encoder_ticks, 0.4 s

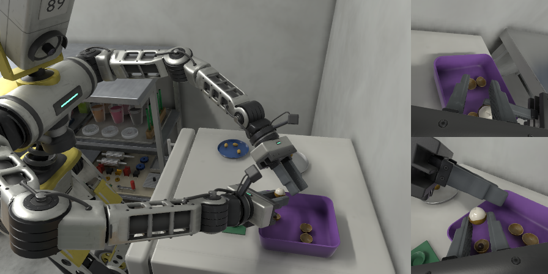R joints 90 34 -107 70 -18 15 -80, 668 -77 925, 59 72 -37, 80 -57 16, 24. L joints 96 4 -111 48 -67 20 17, 708 -62 952, 64 -57 -52, -48 -82 31, 31. Torso joints 330. Base. Camera 651 -635 1467, -22 80 -56, 97 24 -3
3077,2431,826,2846,1839,2224,1134,24,3142,2099,781,2592,1280,2277,2244,31,330,0,0,2048

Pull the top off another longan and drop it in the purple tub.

3077,2431,825,2846,1839,2223,1134,21,3131,2134,903,2599,1361,2469,2031,31,330,0,0,2048
